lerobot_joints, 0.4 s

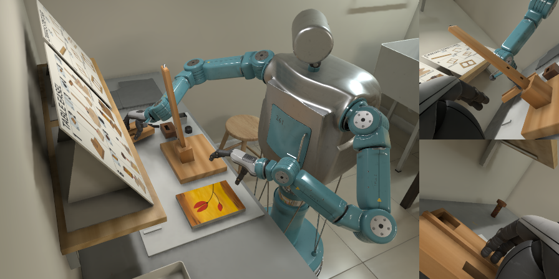R joints 72 54 -76 93 22 -94 117, 584 -452 74, 27 -19 -94, 25 -93 26, 47, tips 16 14 124, 23 74 126, 4 77 125. L joints 43 43 -49 130 53 -38 5, 431 14 158, 26 -51 -82, -37 73 -57, 96, tips 15 12 123, 21 -106 124, 4 -106 125. Torso joints 263. Camera 957 651 895, -46 -65 -60, -84 55 5
{"right_j1.pos": 71.6, "right_j2.pos": 54.5, "right_j3.pos": -75.9, "right_j4.pos": 93.3, "right_j5.pos": 21.6, "right_j6.pos": -93.7, "right_j7.pos": 117.3, "right_grip.pos": 49, "right_thumb_x.pos": 16.2, "right_thumb_y.pos": 13.8, "right_thumb_z.pos": 124.3, "right_index_x.pos": 22.7, "right_index_y.pos": 74.4, "right_index_z.pos": 126.2, "right_middle_x.pos": 3.8, "right_middle_y.pos": 76.9, "right_middle_z.pos": 125.2, "left_j1.pos": 43.4, "left_j2.pos": 43.2, "left_j3.pos": -49.0, "left_j4.pos": 130.0, "left_j5.pos": 52.6, "left_j6.pos": -38.2, "left_j7.pos": 5.0, "left_grip.pos": 100, "left_thumb_x.pos": 15.2, "left_thumb_y.pos": 12.0, "left_thumb_z.pos": 123.1, "left_index_x.pos": 21.2, "left_index_y.pos": -105.6, "left_index_z.pos": 124.2, "left_middle_x.pos": 4.1, "left_middle_y.pos": -106.2, "left_middle_z.pos": 125.3, "t1.pos": 263.0}

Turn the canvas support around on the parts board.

{"right_j1.pos": 73.2, "right_j2.pos": 42.4, "right_j3.pos": -74.0, "right_j4.pos": 77.6, "right_j5.pos": 22.6, "right_j6.pos": -105.0, "right_j7.pos": 124.9, "right_grip.pos": 34, "right_thumb_x.pos": 21.3, "right_thumb_y.pos": 56.8, "right_thumb_z.pos": 111.0, "right_index_x.pos": 20.5, "right_index_y.pos": 41.9, "right_index_z.pos": 114.7, "right_middle_x.pos": 4.4, "right_middle_y.pos": 62.2, "right_middle_z.pos": 120.7, "left_j1.pos": 43.4, "left_j2.pos": 43.3, "left_j3.pos": -49.0, "left_j4.pos": 130.1, "left_j5.pos": 52.6, "left_j6.pos": -38.1, "left_j7.pos": 5.0, "left_grip.pos": 100, "left_thumb_x.pos": 15.1, "left_thumb_y.pos": 11.9, "left_thumb_z.pos": 123.1, "left_index_x.pos": 21.2, "left_index_y.pos": -105.6, "left_index_z.pos": 124.3, "left_middle_x.pos": 4.1, "left_middle_y.pos": -106.1, "left_middle_z.pos": 125.3, "t1.pos": 263.0}
